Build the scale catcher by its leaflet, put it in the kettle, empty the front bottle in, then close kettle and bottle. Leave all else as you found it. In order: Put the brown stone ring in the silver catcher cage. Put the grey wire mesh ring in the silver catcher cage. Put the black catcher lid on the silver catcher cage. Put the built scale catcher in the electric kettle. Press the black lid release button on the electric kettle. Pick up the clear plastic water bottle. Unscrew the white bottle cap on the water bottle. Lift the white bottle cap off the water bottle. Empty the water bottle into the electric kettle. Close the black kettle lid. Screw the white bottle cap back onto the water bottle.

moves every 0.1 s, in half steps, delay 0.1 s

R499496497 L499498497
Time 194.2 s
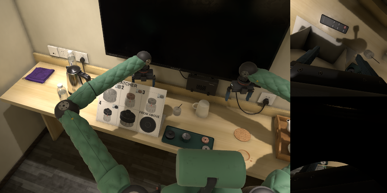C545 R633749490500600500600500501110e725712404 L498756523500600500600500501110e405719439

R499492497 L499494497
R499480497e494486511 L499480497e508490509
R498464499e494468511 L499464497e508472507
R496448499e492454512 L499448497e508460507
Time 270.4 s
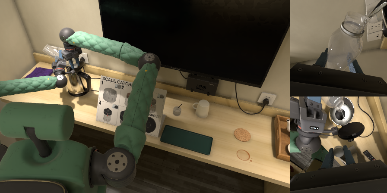C545 R393731544500600500566500575029e507687490 L358730578480471593439578511053e263721463

hold
hold
hold
hold
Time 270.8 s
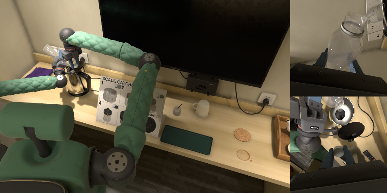C545 R393731544500600500566500575029e507687490 L358730579480470593438578511053e263720463

L496504499497500489500
L487514500495500475500e502520501
L477528501492500458500e499526497
L470538503490500445500e497534495
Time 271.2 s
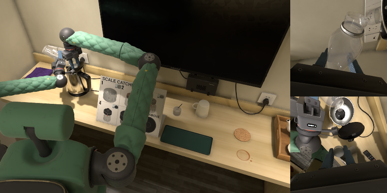C545 R393731544500600500566500575029e507686490 L356732579477475594448585509053e263722463

L467544504488500438500
L470542503488500438500
L474540502488500438500
L481538500488500438500e493538487
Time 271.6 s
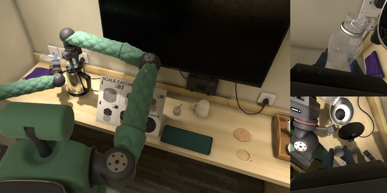C545 R392731544500600500566500575029e507686490 L349742580470495595489599502053e260729460

L485536500488500438500e497530491
L492534500488500438500e493532487
L494532500488500438500e495532488
L496532499489500436500e492530485
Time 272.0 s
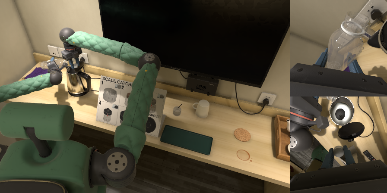C545 R393731544500600500566500575029e507687490 L346750581473516595534594494053e258735457

L500532494487504435500
R504498499 L506532487485508441500
R517508507 L515534471479520447500
R530522518 L530532453476534455500
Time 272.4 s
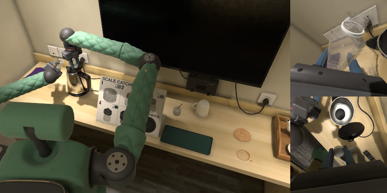C545 R393732545500600500566500575029e507687490 L346758579487535593570569483053e254740452

R548540534 L537528436475546467500e454486446
R553546546 L544526426474554475500e455472448
R521532553 L549524419475560480500e459466451
R472506550 L549524419477560480500e466464460
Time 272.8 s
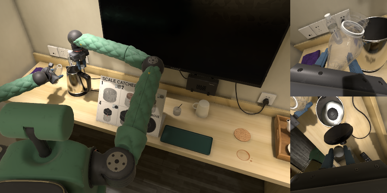C545 R402740552500600499566500575029e512691489 L354764566526550583573546449053e245738440

R443490541503500499500 L539520424479554481500
R443490534 L532516431480548483500
R449496528 L533514435483544486500e495504490
R454506527 L535514436483544486500e504538495
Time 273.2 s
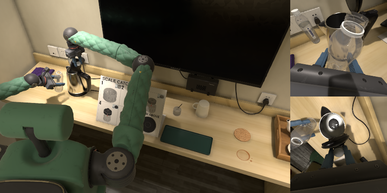C545 R391740561501600500566500575029e499692492 L361769552559555560554528421053e238731432

R453520529 L536516432481546486500e506558494
R454532527 L537516423480552483500
R459542523 L539516416479556481500
R475542513 L535520421481552481500
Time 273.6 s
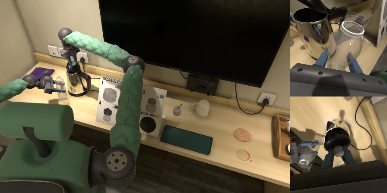C545 R381745567501600500566500575029e487694494 L368772537579553529527511404053e238739429

R488532505 L532528432484544484500
R497522501 L520534456490530491500
R499518497 L510536476
R501514498 L502522492
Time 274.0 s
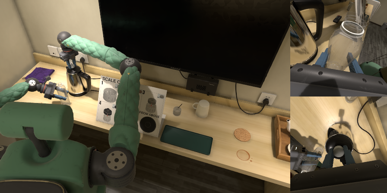C545 R378751569500600501566499575029e483698495 L373779526588547502503500400053e241748430

hold
L502500501
hold
hold
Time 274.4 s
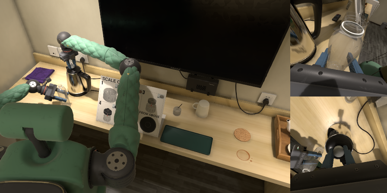C545 R378751569501600501567499575029e482698495 L373781526588547502502500400053e241750430

R499494496
R499478489
R491466462499494502500
R484462430500490500500 L501498496502500501500
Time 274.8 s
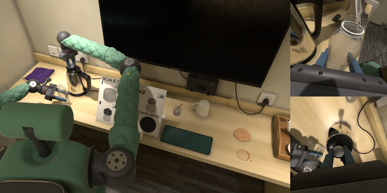C545 R378749568500600500566500575029e482698495 L373781526588547501502499400053e241750430

R481472408500488500500
R477484399498486499500
R477492394498486499500 L503498499
R476496396498486499500e503498499
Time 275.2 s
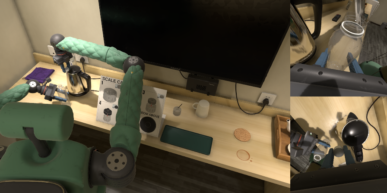C545 R373745550501600501559499581029e487695495 L373781526588547502502500400053e241750430

R477496400499486502500 Le507504511
R479496407499488502500
R484494426498490499500
R489496448498494499500
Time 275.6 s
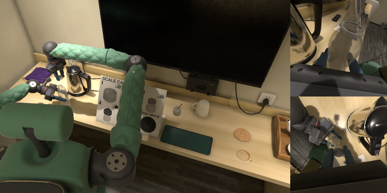C545 R368745530500600501551499586029e490693494 L373781526588547502502500400053e241749430

R495496475
R499498489
hold
hold
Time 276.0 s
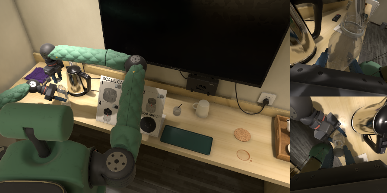C545 R367745526500600500550500587029e490693494 L373781526588547502502500400053e241749430

hold
R503518499
R503536499
R501544498
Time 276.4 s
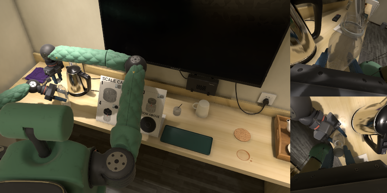C545 R367748526500600500550500587029e490693494 L373781526588547502502500400053e241749430

R501534498
R501526496
R503520497
hold
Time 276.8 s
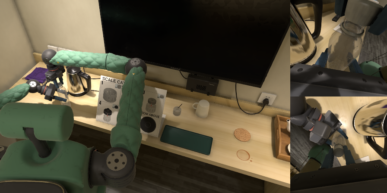C545 R367755526500600500550500587029e490698495 L373781526588547502502500400053e241749430

R503502499
hold
hold
hold
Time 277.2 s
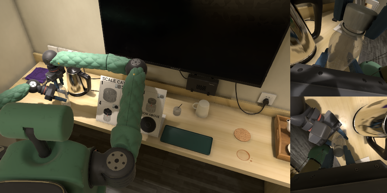C545 R367756526500600501550499587029e490699495 L373781526588547502502500400053e241749430

R501500496498522499500
R503500497498548499500
R503500497498580499500
R503500497498602499500e487490500
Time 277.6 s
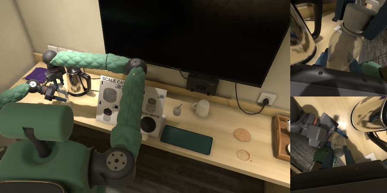C545 R367756526500600501568500574029e490698495 L373781526588547501502500400053e241749430

R501500496498612499500
R501500496498616499500
R501500496498616499500
R503500497498618499500 L503498499
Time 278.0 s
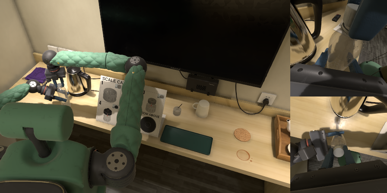C545 R367756526500600501600500504029e490695494 L373781526588547502502500400053e241749430

R503500497498616499500
R501500496500616500500e485490500
R501500496500616500500
R501500496498616499500
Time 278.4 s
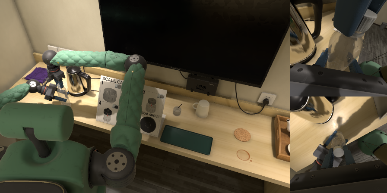C545 R367756526500600500572500431029e489692494 L373781526588547501502500400053e241749430

R501500498498616499500
R501500498500614500500e484486499
R503500497500616500500
R503500497500614500500
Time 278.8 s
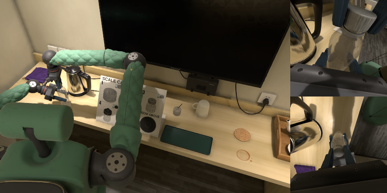C545 R367756526500600500499500400029e489687493 L373781526589546501502499400053e241749430

R503500497500616500500
R503500499500616500500e484482497
R501500498500616500500
R501500498500614500500
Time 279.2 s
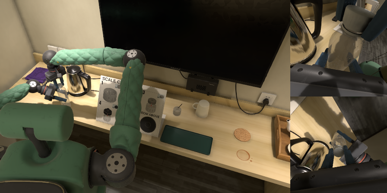C545 R367756526499600500426500433029e488682492 L373781526588547501502499400053e241749430

R503500497500614500500
R503500497500614500500e480478496
R503498499500614500500
R503498499500616500500
